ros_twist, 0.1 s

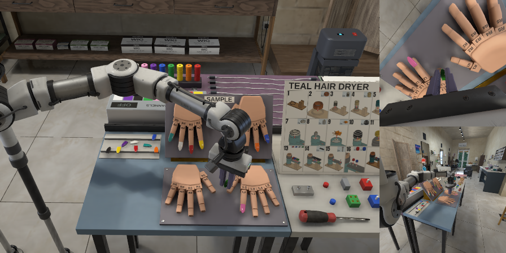R 884 -4 913, -1 0 -100, -91 41 1, 13. Base. Camera 823 -661 1665, -6 77 -64, 100 9 2

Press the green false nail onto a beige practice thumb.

twist: {linear: {x: 0.013, y: -0.006, z: -0.030}, angular: {x: 0.00, y: 0.00, z: 0.00}}
gripper: {position: 0.000}
cmd_vel: {linear: {x: 0.000, y: 0.000}, angular: {z: 0.00}}
